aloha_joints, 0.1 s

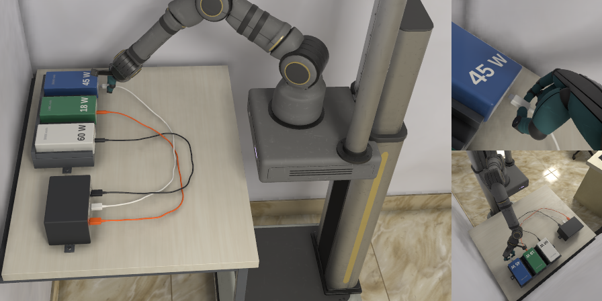R joints 28 58 15 84 94 -42 -36, 565 -251 43, 30 -4 -95, -2 -100 4, 4, tips 15 27 90, 16 48 92, 6 38 53. Torso joints 575. Base. Camera 413 1276 1281, -10 -71 -70, -99 9 5
[0.496, 1.008, 0.261, 1.464, 1.648, -0.729, -0.636, 0.05, 0.015, 0.027, 0.090, 0.016, 0.048, 0.092, 0.006, 0.038, 0.053, 0.575, 0.000, 0.000, 0.000]

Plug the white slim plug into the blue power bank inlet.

[0.497, 1.009, 0.260, 1.462, 1.644, -0.723, -0.641, 0.00, 0.015, 0.031, 0.089, 0.016, 0.044, 0.090, 0.006, 0.037, 0.054, 0.575, 0.000, 0.000, 0.000]
